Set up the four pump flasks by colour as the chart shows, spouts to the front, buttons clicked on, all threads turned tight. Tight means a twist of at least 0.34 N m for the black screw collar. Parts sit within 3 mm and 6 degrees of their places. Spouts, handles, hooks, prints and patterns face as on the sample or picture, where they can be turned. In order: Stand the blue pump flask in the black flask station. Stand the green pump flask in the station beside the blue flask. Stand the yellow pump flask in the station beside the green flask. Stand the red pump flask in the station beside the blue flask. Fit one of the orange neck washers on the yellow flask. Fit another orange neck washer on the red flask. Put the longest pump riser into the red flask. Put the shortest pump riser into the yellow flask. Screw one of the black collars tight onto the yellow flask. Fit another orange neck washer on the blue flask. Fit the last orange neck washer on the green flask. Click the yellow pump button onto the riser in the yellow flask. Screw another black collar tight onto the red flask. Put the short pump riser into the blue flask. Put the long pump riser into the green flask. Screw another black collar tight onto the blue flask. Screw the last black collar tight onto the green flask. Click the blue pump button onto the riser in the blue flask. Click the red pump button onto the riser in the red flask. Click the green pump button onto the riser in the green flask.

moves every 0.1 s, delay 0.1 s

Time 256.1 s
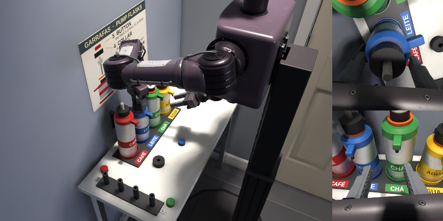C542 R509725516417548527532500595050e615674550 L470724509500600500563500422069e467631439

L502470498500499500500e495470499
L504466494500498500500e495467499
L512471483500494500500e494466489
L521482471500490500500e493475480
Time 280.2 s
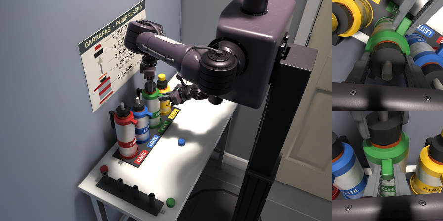C542 R494728527422549539545500589017e606679546 L484717533500600500487500401053e481616465

L500499498500547500500e503494504
L500499498500547500500e501500502
L500499498500547500500e500503501
L500499497500547500500
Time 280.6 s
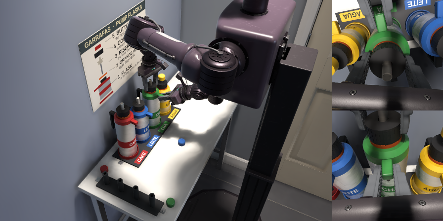C542 R494728527422549539545500589017e606679546 L483718533500600500425500434053e482613466

L499499498500546500500e503499502
L500499498500546500500e500504501
L499499498500547500500e500503501
L499499498500544500500e501500502
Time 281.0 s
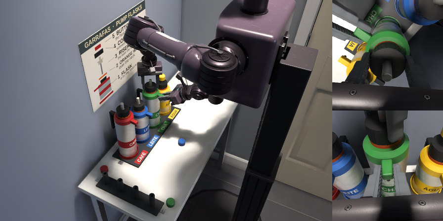C542 R494728527422549539545500589017e606679546 L483718533500600500400500498053e482613466

L500499498500539500500e502500502
L500499498500532500500e501501502
L500499498500524500500
L500499498500519500500
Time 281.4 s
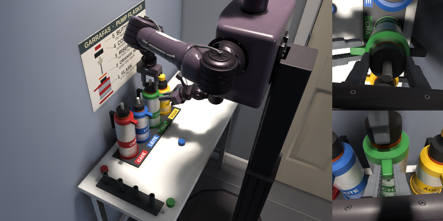C542 R494728527422549539545500589017e606679546 L483718533500600500414500551053e482613466

L500499498500518501500e500504501
L500499498500519501500
L499500497500521500500
L500500498500523500500e500502502
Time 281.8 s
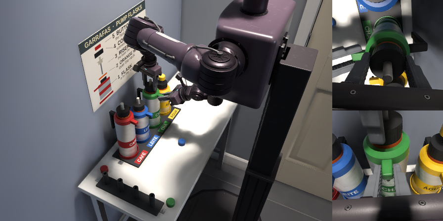C542 R494728527423549542548500588017e605680544 L483718533500600500427500568054e482613466

L501501498500523501500
L501501499500518501500
L502501499500511500500
hold
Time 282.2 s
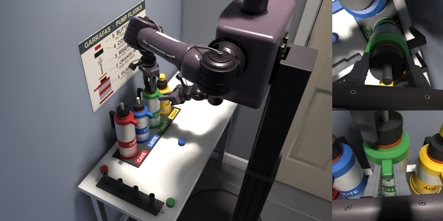C542 R494728527423548541547501588017e605680544 L482718533500600500444500583053e482613466

hold
L502501498500505500516
hold
hold
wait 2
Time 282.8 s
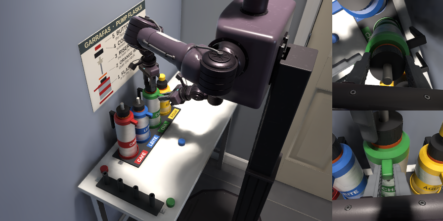C542 R494728527423549541547500588017e605680544 L482718533500600500445500584057e482613466

hold
R501499498500500500533
hold
hold
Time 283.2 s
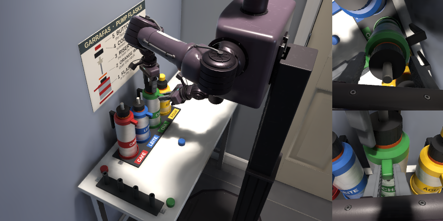C542 R494728527422549539545500589017e606679546 L483718533500600500448500585069e482613467

hold
L501499499
hold
hold
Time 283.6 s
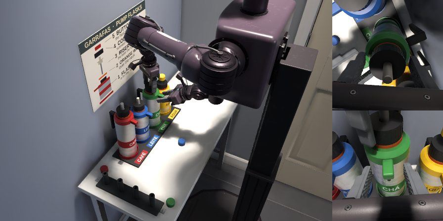C542 R494728527422549539545500589050e606679546 L482718533500600500448500586069e482613467

hold
R507495495 L501490498
R515490492 L501479498500500500481
R520488491500499500500 L501470498
